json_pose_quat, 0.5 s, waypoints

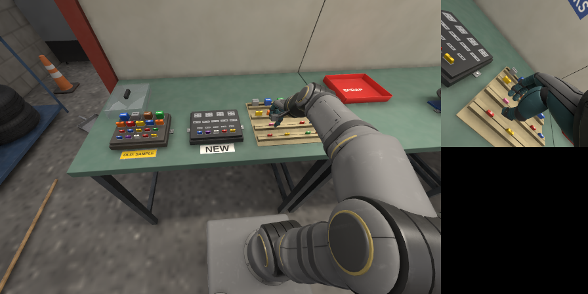R 444 -81 97, 10 0 -99, 99 1 10, 24, tips 13 21 105, 20 57 106, 5 57 105. Base. Camera 14 152 505, 62 -5 -78, -8 -100 0
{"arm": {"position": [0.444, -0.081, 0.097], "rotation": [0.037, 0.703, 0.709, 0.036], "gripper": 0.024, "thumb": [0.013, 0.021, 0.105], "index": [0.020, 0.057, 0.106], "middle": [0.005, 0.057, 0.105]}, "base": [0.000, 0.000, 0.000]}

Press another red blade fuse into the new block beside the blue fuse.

{"arm": {"position": [0.442, -0.081, 0.067], "gripper": 0.013, "thumb": [0.013, 0.025, 0.105], "index": [0.020, 0.053, 0.106], "middle": [0.005, 0.053, 0.105]}}
